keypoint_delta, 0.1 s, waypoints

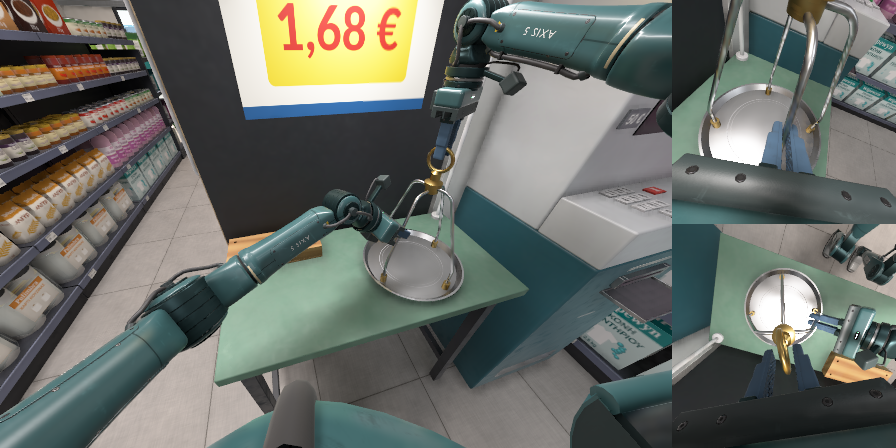R 233 173 483, 0 100 -1, -68 -1 -73, 24. L 168 363 435, 75 58 31, 43 -7 -90, 7. Base. Camera 527, 0 61 79, 100 0 0

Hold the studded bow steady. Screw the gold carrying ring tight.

R500497500498500502502500498 L500498499495503507501502495 B500500500
